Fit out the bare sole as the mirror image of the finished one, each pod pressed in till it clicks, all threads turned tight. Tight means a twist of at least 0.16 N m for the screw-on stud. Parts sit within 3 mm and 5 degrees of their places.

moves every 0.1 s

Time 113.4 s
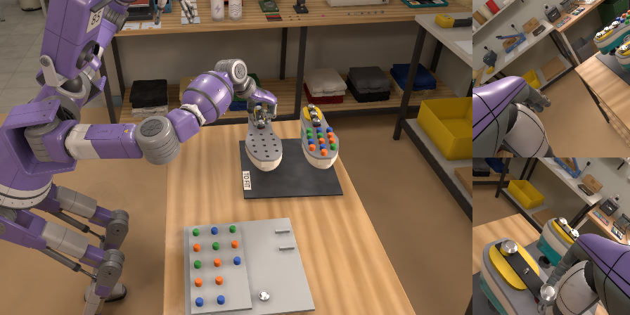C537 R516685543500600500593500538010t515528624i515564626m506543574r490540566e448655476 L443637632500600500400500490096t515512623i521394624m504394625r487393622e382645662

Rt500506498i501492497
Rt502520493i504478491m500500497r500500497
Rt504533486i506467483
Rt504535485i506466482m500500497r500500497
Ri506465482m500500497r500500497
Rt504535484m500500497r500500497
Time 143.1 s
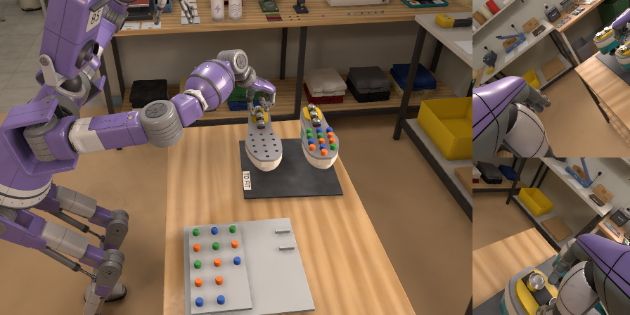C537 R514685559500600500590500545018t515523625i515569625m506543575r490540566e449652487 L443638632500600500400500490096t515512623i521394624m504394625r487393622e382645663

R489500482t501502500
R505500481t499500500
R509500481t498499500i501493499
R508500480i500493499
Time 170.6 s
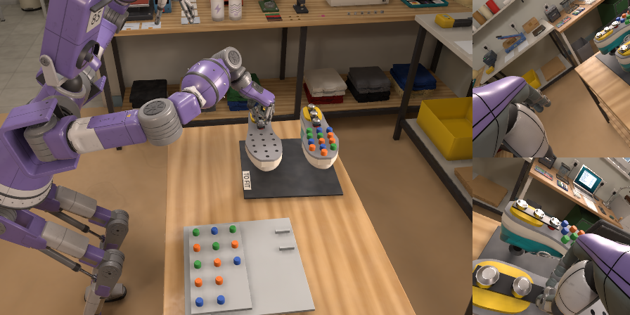C537 R516685544500600500598500478005t520532624i516561625m507545562r490543555e449650487 L443637632500600500400500490096t515512623i521394624m504394625r487393622e382645662

Rt501532485
R499500498t500517494i503481493
R499500497500501500500t501500500i500499500
R499500496500502501500t500499500i500501500
Rt500499500i500501500
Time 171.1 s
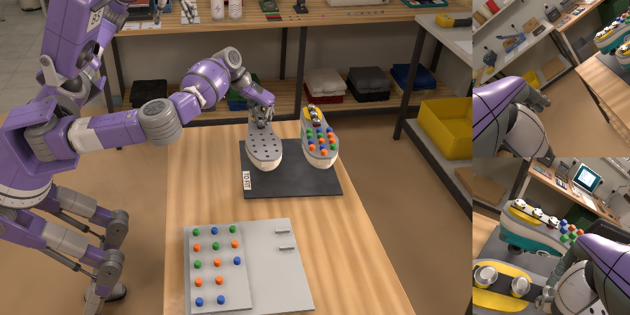C537 R516685543500600500597501477009t521530624i516564626m507545563r490543555e449650487 L443637632500600500400500490096t515512623i521394624m504394625r487393622e382645662

R500500498t500499499i500501499
R500499498t499498499
R500495499t497492500i499507499m500499504r500498504
R500489500t495489501i499510500m500498507r500499505
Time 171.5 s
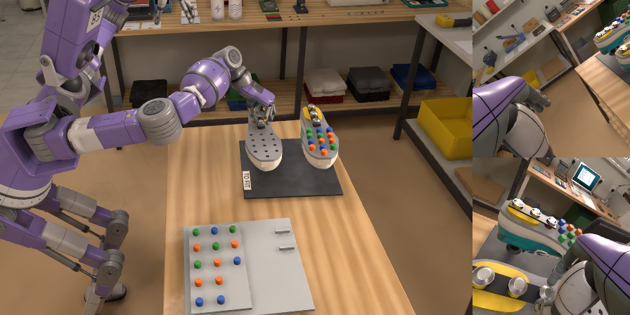C537 R516683543499600500597501477016t519525623i515568625m507544565r490542558e449649487 L443637631500600500400500490096t515512623i521394624m504394625r487393622e382645662

R498485493500496499500t495492501i499508500m500498507r500499506
R494484480500490499500t497497500i500503500m500500506r500499506
R491488466500486500500t499501500i500499500m500500505r500499505
R488496456500484500500
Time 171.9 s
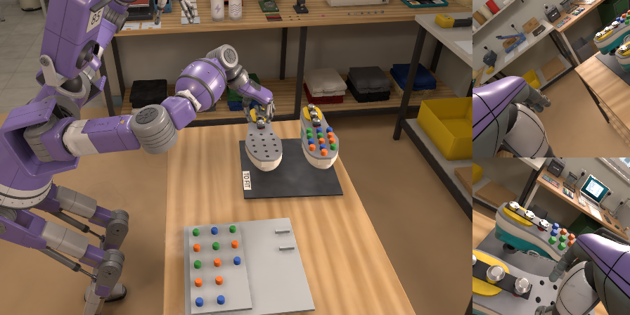C537 R513678532500600500600500492023t515520624i515573625m507543573r490541565e447648477 L443637631500600500400500490096t515512623i521394624m504394625r487393622e382645662

R487502450501484500500r500500502e483509441
R486504449501485500500e478509443
R486503450500485500500e476510450
R487503450500485500500e473511454
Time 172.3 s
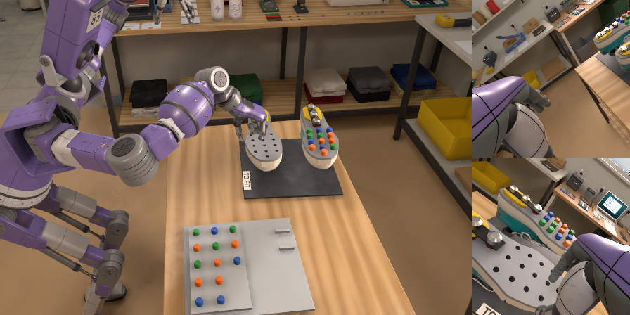C537 R506679510501600500599499516022t515521624i515573625m507543574r490541566e438652452 L443637631500600500400500490096t515512623i521394624m504394625r487393622e382645662

R487506450500485500500e471512458
R487510452500485500500e470513462
R488517454500484500500
R489526459501484500500
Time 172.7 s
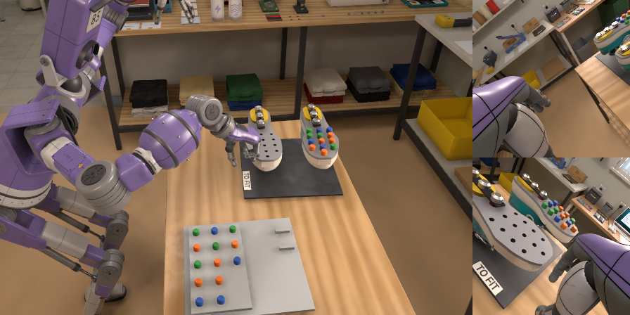C537 R501685490502600501592498539022t515521624i515573625m507543574r490541566e424658435 L443637631500600500400500490096t515512623i521394624m504394625r487393622e382645662

R490534461500485500500
R490536463500485500500
R490536463500484500500
R490536462500484500500
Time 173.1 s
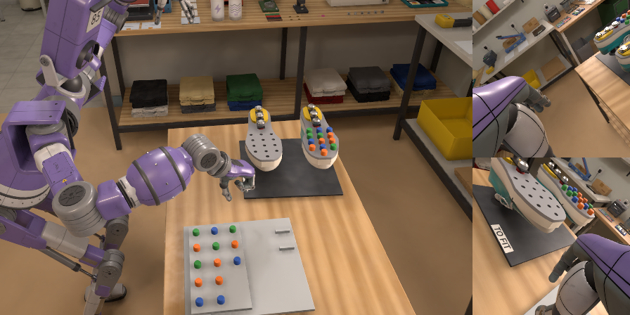C537 R496701473502600502581497559022t515521624i515573625m507543574r490541566e413665426 L443637632500600500400500490096t515512623i521394624m504394625r487393622e382645662

R491535466500485499500
R493531474500485499500
R496522483500488500500
R499510492500494500500
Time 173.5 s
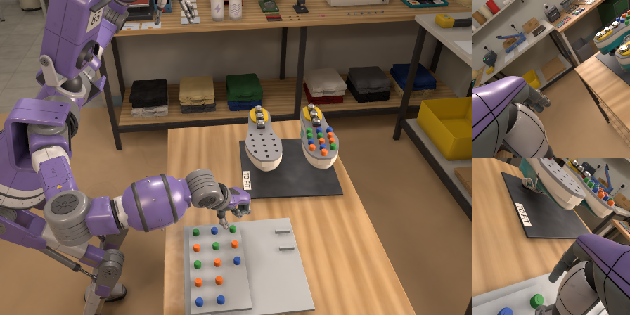C537 R493712463502600503568496573022t515521624i515573625m507543574r490541566e407669423 L443637631500600500400500490096t515512623i521394624m504394625r487393622e382645662

hold
hold
R499508502t499502500i500498500
R499516502499500500500t499504500i500495500
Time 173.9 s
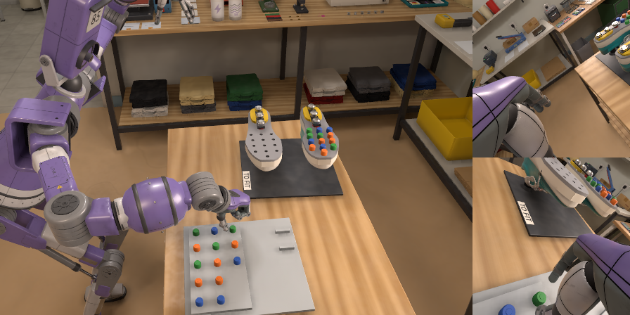C537 R493715464502600503568497574021t515522624i515572625m507543574r490541566e407670423 L443637632500600500400500490096t515512623i521394624m504394625r487393622e382645662

R500515501t500504500
R500509501t500504500i500495500
R500505500t500504500i500495500
R500502500i500495500
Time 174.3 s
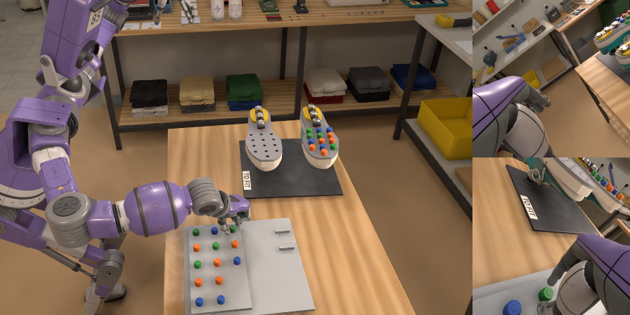C537 R493718464502600502568497574013t515527624i515566625m507543574r490541566e407671423 L443637632500600500400500490096t515512623i521394624m504394625r487393622e382645662

Rt500504500i500495500
Rt500504500i500495500
Rt500504500i501495500
Rt500504500i501495500
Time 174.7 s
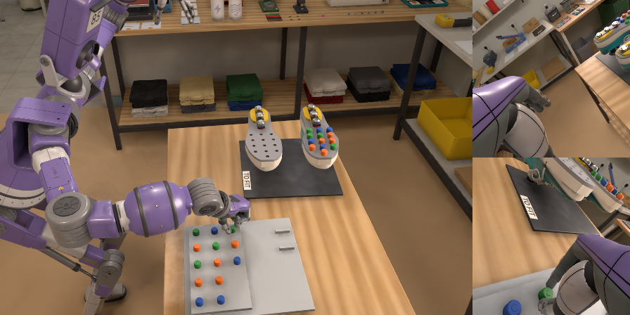C537 R493718464502600502568497574007t515530624i516561626m507543574r490541566e407671423 L443637631500600500400500490096t515512623i521394624m504394625r487393622e382645662

Rt500501499i500497499
Rt501506498i501493497m500500499r500500498
Rt501511497i502489496m500500497r500500497
R500497500t501513496i502489496r500500497
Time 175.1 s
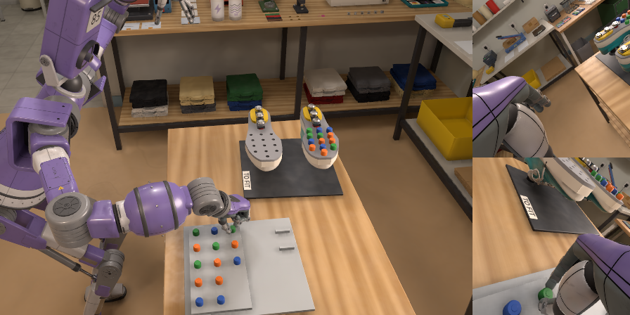C537 R493718464502600502568497574005t515531624i516559625m507543572r490541564e407671423 L443637631500600500400500490096t515512623i521394624m504394625r487393622e382645662

R500493500m500500497r500500497
R500487500m500500497r500500497e498494499
R501482502m500500497r500500497e501491500
R506474515m500500497r500500497e510493505
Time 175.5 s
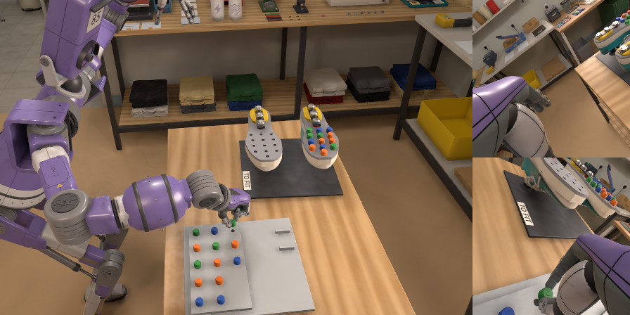C537 R494712465502600502568497573005t515531624i516559625m507543568r490541560e407668423 L443637631500600500400500490096t515512623i521394624m504394625r487393622e382645662

R511469528e518495510
R515466535m500500497r500501497e523493514
R515466536e526490517
R515465537t502512497m500500497e526487519
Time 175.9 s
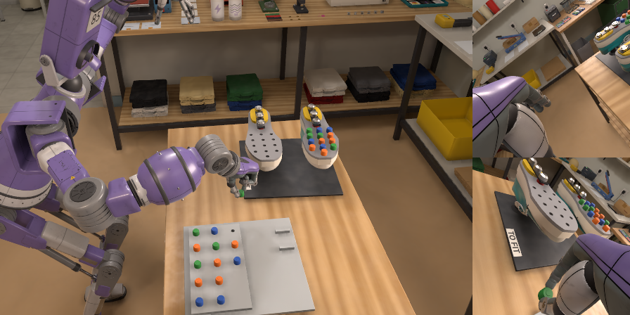C537 R500697480502600502568497574005t515531624i516559625m507543565r490542557e417665429 L443637631500600500400500490096t515512623i521394624m504394625r487393622e382645662

R515464537m500501498r500501499
R516464537
R516466537
R516473541
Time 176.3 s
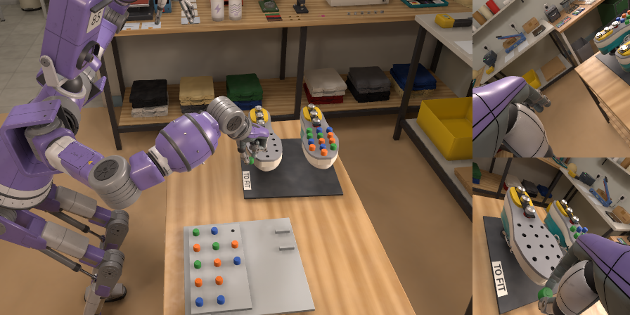C537 R507681496502600502568497574005t516531624i516559625m507544564r490542556e430659440 L443637631500600500400500490096t515512623i521394624m504394625r487393622e382645662

R518482544
R520491547
R520498549e522492538
R520501548e519493539
